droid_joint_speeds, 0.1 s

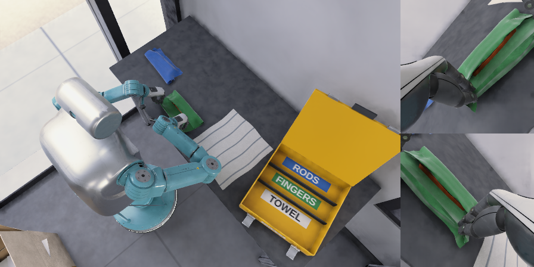R joints 66 25 -85 126 24 -101 89, 408 -46 41, -2 0 -100, 100 2 -2, 0, tips 14 42 125, 22 51 126, 2 47 125. L joints 23 26 -31 133 14 -95 31, 425 146 41, -2 0 -100, -98 20 2, 0, tips 15 -39 125, 21 -50 126, 5 -47 125. Torso joints 264. Base. Camera 118 -579 1339, 24 31 -92, 73 -69 -4

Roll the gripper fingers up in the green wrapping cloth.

[0.10, 0.00, 0.17, -0.11, 0.23, 0.04, -0.15, 1.00, 0.000, 0.000, 0.000, 0.000, 0.000, 0.000, 0.000, 0.000, 0.000, 0.21, -0.08, 0.04, -0.11, 0.11, -0.14, -0.05, 1.00, 0.000, 0.000, 0.000, 0.000, 0.000, 0.000, 0.000, 0.000, 0.000, 0.000, 0.000, 0.000, 0.00]
